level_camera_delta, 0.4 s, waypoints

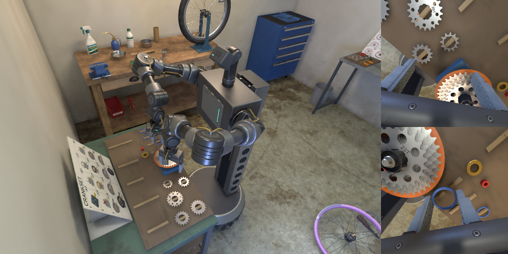R -146 919 869, 0 100 0, -100 0 0, 41. L -58 899 681, -1 100 1, -90 -1 44, 96. Base. Camera 1905, 3 68 73, 100 -4 0

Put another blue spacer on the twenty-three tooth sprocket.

R553482436500500500487 L520521415499523500500 B500500500
